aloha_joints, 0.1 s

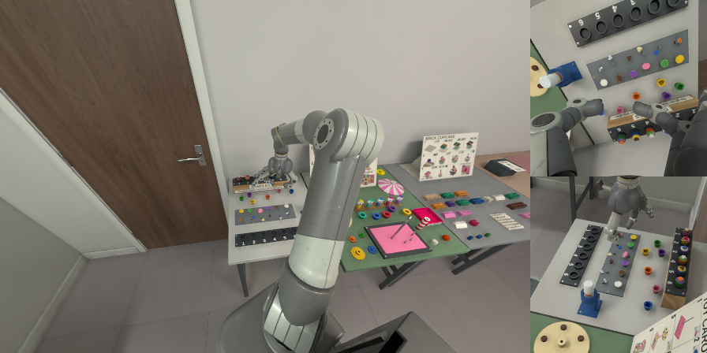R joints 63 30 38 99 -40 69 -80, 520 -299 203, 0 1 -100, 71 70 0, 43, tips 0 -35 158, 30 125 157, 0 32 160, -30 125 157. Torso joints 748. Camera 11 111 826, 64 -41 -66, -54 -84 0
[1.092, 0.530, 0.672, 1.720, -0.703, 1.207, -1.404, 0.28, 0.000, -0.035, 0.158, 0.030, 0.125, 0.157, 0.000, 0.032, 0.160, -0.030, 0.125, 0.157, 0.748]

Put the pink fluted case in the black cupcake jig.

[1.028, 0.613, 0.605, 1.567, -0.729, 1.276, -1.310, 0.28, 0.000, -0.035, 0.159, 0.030, 0.124, 0.157, 0.000, 0.032, 0.160, -0.030, 0.124, 0.157, 0.748]
